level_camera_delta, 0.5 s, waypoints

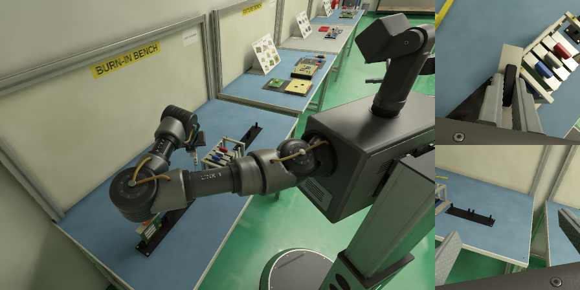R 675 433 1034, -90 21 38, 26 -42 87, 110. L -137 568 711, -5 79 61, 100 1 7, 11. Base. Camera 842, -4 63 78, 100 6 0

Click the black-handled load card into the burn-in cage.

R500500501500500500500 L604500628500430499489 B500500500
